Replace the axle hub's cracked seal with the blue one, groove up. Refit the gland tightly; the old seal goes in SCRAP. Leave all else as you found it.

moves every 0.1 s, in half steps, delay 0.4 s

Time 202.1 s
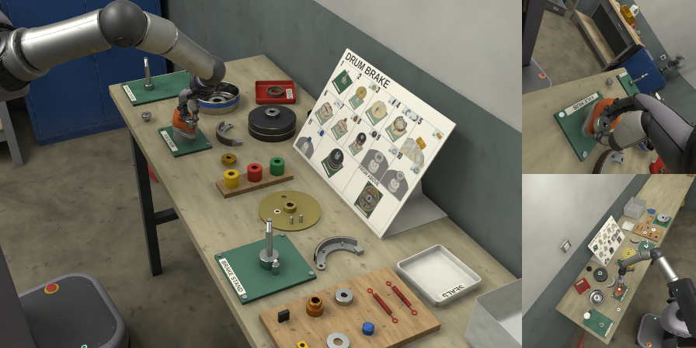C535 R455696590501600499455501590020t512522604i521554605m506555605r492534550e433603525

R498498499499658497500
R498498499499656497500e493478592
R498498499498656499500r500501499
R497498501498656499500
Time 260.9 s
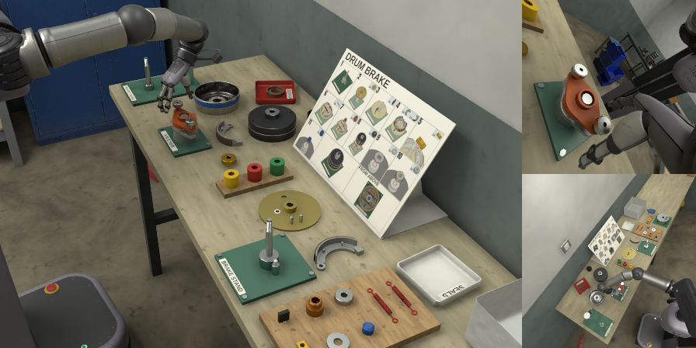C535 R444697613500600500435500424080t513489603i520588605m505590605r491534555e430624572

R476400465532500460500e501372393
R465412446537500451500e494376372
R456430435540498448500e482388362
R448442426540498448500
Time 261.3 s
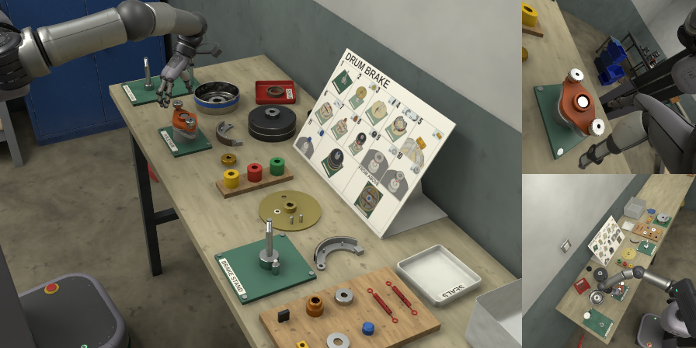C535 R444689613505600504436506424080t513489603i520588605m505590605r491534555e431614565

R446448419540498450500
R448454426535498457500
R455464439527498469500
R467476460517498480500
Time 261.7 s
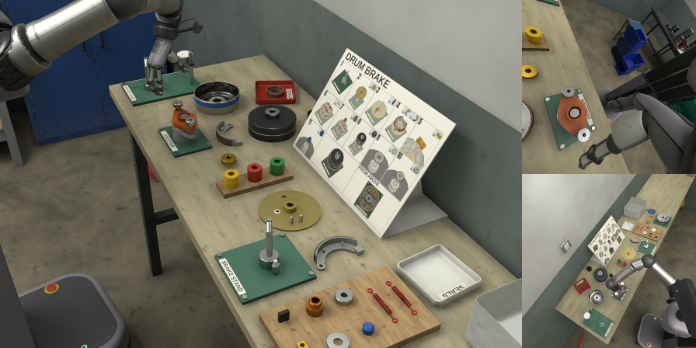C535 R440675605531592523442538428080t513489603i520588605m505590605r491534555e429595544

R482488479
hold
hold
hold
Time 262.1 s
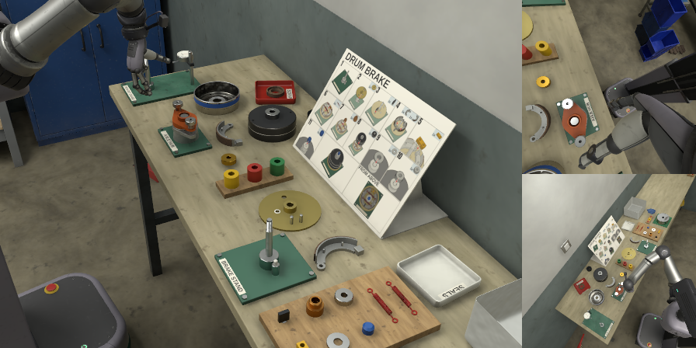C535 R433667594551576540454563438080t513489603i520588605m505590605r491534555e424588526

hold
hold
hold
hold
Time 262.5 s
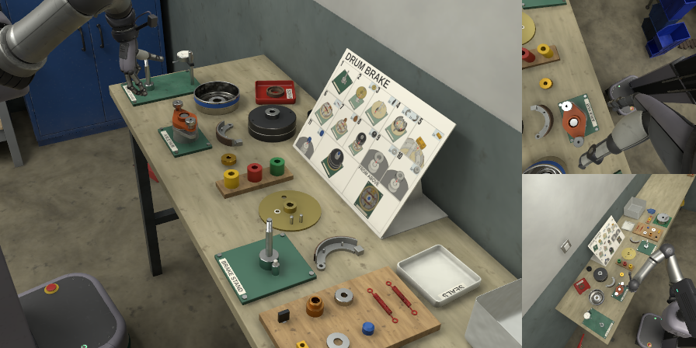C535 R432666592553574542456566439080t513489603i520588605m505590605r491534555e423587525

hold
hold
hold
hold
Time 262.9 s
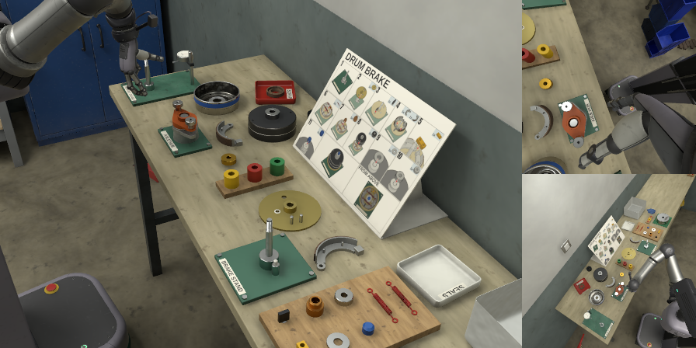C535 R432666592553574542456566439080t513489603i520588605m505590605r491534555e423587525

hold
hold
hold
hold
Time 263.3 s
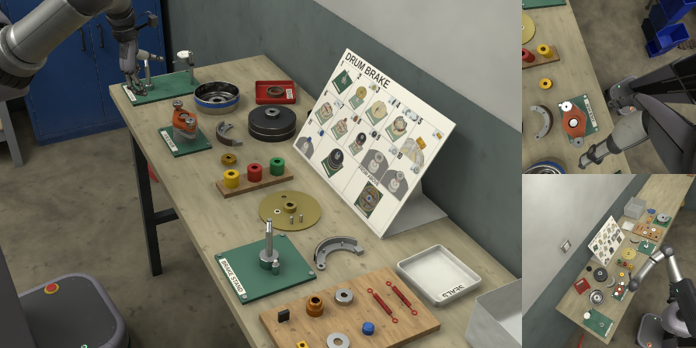C535 R432666592553574542456566439080t513489603i520588605m505590605r491534555e423587525

done
